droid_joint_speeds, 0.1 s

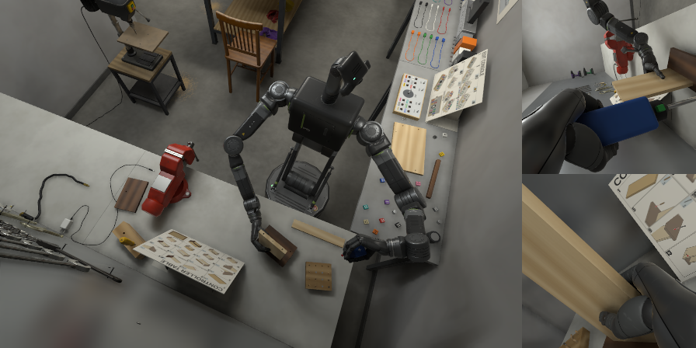R joints 71 19 -109 66 -79 -29 -113, 615 67 117, 16 98 -10, 99 -15 6, 9, tips 13 38 124, 21 62 125, 3 62 125, -13 60 120, -28 60 109. L joints 67 56 -25 77 114 -84 -110, 548 344 389, 79 -31 -54, 34 94 -4, 4, tips 13 -35 122, 20 -62 123, 4 -47 122, -12 -55 120, -28 -57 109. Torso joints 375. Base. Camera 799 133 1380, -35 -21 -91, -50 87 -1

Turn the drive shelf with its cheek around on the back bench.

[-0.09, -0.05, -0.03, -0.12, -0.14, -0.07, 0.12, 1.00, 0.000, 0.000, 0.000, 0.000, 0.000, 0.000, 0.000, 0.000, 0.000, 0.000, 0.000, 0.000, 0.000, 0.000, 0.000, 0.00, 0.00, 0.00, 0.00, 0.00, 0.00, 0.00, 1.00, 0.000, 0.000, 0.000, 0.000, 0.000, 0.000, 0.000, 0.000, 0.000, 0.000, 0.000, 0.000, 0.000, 0.000, 0.000, 0.000, 0.000, 0.000, 0.00]
